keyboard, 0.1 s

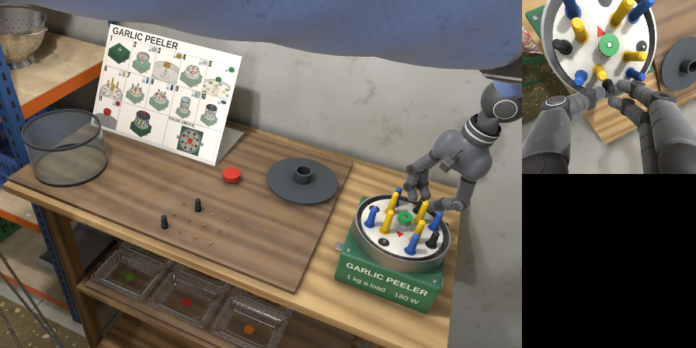R 395 594 684, -18 98 11, -62 -20 76, 11, tips 0 -18 174, 15 21 178, -15 9 174. Camera 752, 4 63 78, 100 -7 0

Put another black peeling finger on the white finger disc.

> a7 r17 w1 q3 z9 thumb 0 -1 0 middle 0 1 1
